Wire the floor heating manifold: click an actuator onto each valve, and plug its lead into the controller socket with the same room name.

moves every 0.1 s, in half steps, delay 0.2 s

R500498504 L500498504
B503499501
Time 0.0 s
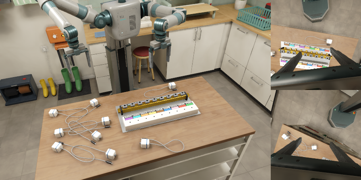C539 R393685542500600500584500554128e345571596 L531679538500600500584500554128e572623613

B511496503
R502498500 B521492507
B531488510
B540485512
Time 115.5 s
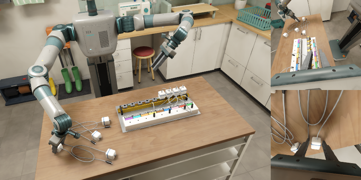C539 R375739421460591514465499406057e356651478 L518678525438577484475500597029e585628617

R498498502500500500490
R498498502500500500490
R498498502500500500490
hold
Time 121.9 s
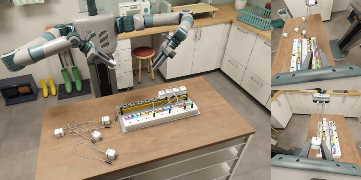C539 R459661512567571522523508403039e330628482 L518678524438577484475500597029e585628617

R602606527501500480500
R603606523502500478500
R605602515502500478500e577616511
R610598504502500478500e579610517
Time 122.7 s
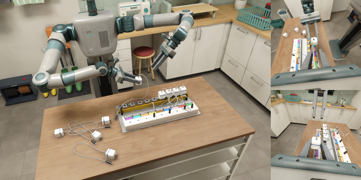C539 R498697516582552525526504404039e358665481 L518678525438577484475500597029e585629617

R586562444499502486500
R563570464499502490500
R539564487
R526546498
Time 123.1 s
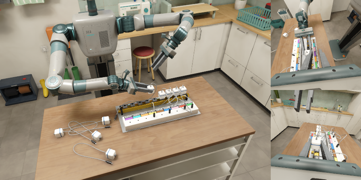C539 R516708506587543525527502404039e371673485 L518678525438577484475500597029e585628617

R512524503
hold
hold
hold
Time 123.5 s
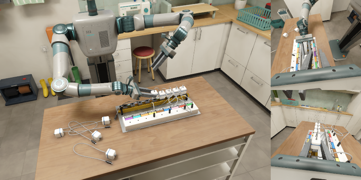C539 R521716505588542524526501404039e377680488 L518678525438577484475500597029e585628617

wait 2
R500496502
hold
R500496502
R500496502
hold
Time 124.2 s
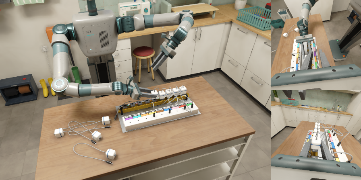C539 R521716505587542524526501404039e377680488 L518678525438577484475500597029e585628617

hold
hold
R492484501500504502500
R488470503499508508500
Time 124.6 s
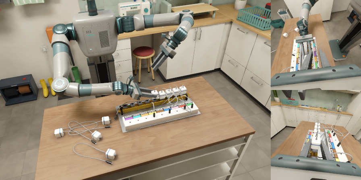C539 R521716505587542524526501404039e377680488 L518678525438577484475500597029e585628617

R482452505499514516500e499460482
R477446508498520524500e505466486
R477448510500532528500
R479456511504544530500
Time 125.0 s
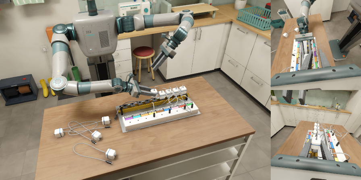C539 R520712505586546520522502402039e376676486 L518678525438576484475500597029e585628617

R483464511506552528500
R485472511504558526500
R485478513503560520500
R485480513503562516500e585498524
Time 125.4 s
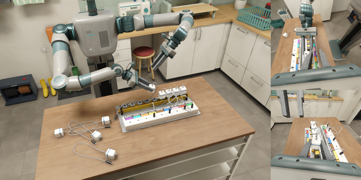C539 R516704507579561501497506400039e381673486 L518678525438576484475500597029e585629617

R485484513501564512500
R487484513497564508500
R487484515494564504500e598494539
R487484511492558499500e588468528
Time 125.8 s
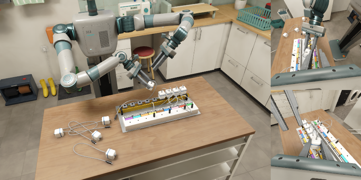C539 R514701509567570474460505409039e395673490 L518678525438577484475500597029e585628617

R492488493494532498500e544448501
R500496470496502500500e493454479
R507502450500472500500e442470462
R512506447500450498500e413480456
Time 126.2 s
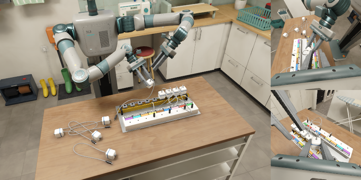C539 R513698510554568451431502427039e409669494 L519678525438576484475500597029e585628617

R513512459502440496500e403486457
R512516475502436494500e406492465
R511518491503436490500e417510478
R510520501501436486500
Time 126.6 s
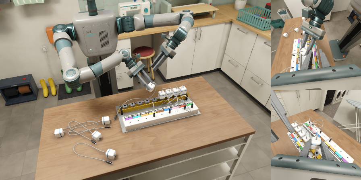C539 R515700501564568465450502413039e396664487 L518678524438577484475500597029e585628617

R508522507501438482500
R507522509500442478500
R507522511500448476500
R507520513500456474500
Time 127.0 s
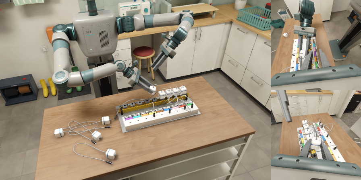C539 R517704500577564493488504401039e383665484 L518678525438576484475500597029e585629617

R507524511500464474500e490496497
R509532515500474476500
R511538517500482478500
R509538521499490484500
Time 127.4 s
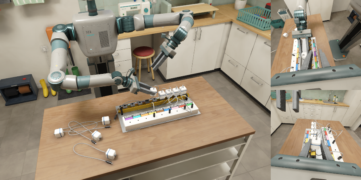C539 R519709502584552518518504402039e378664482 L518678525438577484475500597029e585629617

R507528517499496488500
R503516512500500494500
hold
hold
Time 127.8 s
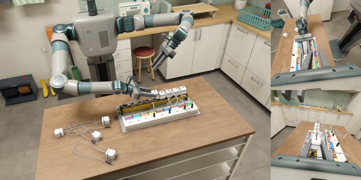C539 R521715504587542524526501404039e378673485 L518678525438577484475500597029e585629617

hold
R492484497494498500500
R488470493488494497500
R483454485474488492500
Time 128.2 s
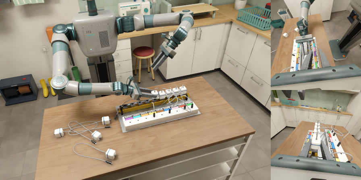C539 R521716505588542524526501404039e378675486 L518678525438577484475500597029e585629617

R479450481463482489500
R477452478447474484500
R477460478437470482500
R479468481431466479500
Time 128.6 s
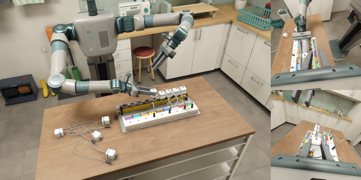C539 R519709502588542524534483407039e375671484 L518678525438576484475500597029e585629617

R481474483429466479500
R483478483427466479500e488502499
R485480485427466479500
R489482487427466479500
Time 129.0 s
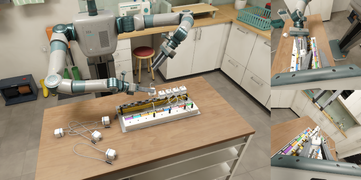C539 R515704498587542525546443432039e371670484 L518678525438576484475500597029e585629617

R489486489429466479500
R491488489429466479500
R491488491435470482500
R494494494472488492500
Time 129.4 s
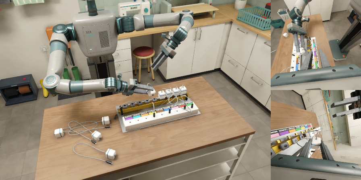C539 R513701495588541525547415475039e369671484 L518678525438576484475500597029e585629617

R498500494516508505500
R502504496549524513500
R504506498565530518500e510492499
R504510502571534519500
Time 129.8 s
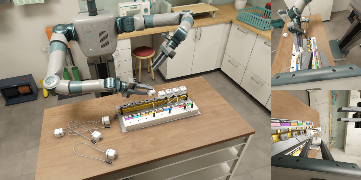C539 R513701493588542525546412487039e369672484 L518678525438577484475500597029e585629617

R506512504571534519500
R508516507571534519500
R511518511571534519500
R515524515571534521500
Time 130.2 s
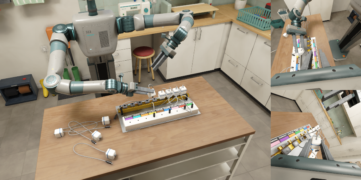C539 R514703493588542525548433443039e370671484 L518678525438577484475500597029e585628617

R517528519571534521500
R517530519567532519500
R516532523559530516500e526496502
R514534531545522513500e526500504
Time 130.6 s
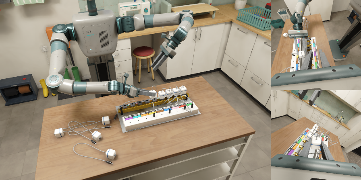C539 R518708496587542525538472412039e373670484 L518678525438577484475500597029e585628617

R513534539530514508500e526500504
R507526541
R503514538506502500500
R498504524
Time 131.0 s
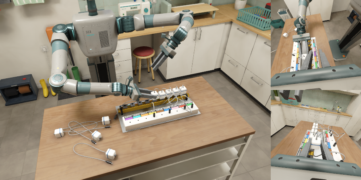C539 R521715501588542524527500404039e378670484 L518678525438577484475500597029e585628617

hold
hold
hold
R498496504
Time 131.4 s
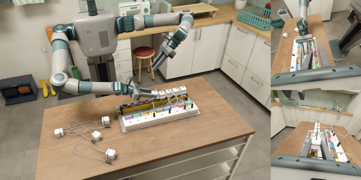C539 R521716505588541525527501404039e379668484 L518678525438577484475500597029e585628617

hold
hold
R496502502
R494506502
R494510502
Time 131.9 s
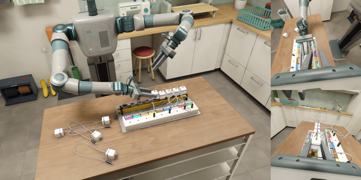C539 R521716505588541525527501404039e379668484 L518678525438577484475500597029e585628617

R496510502
R498514502498500500500
R498520504498500502500
R498526504
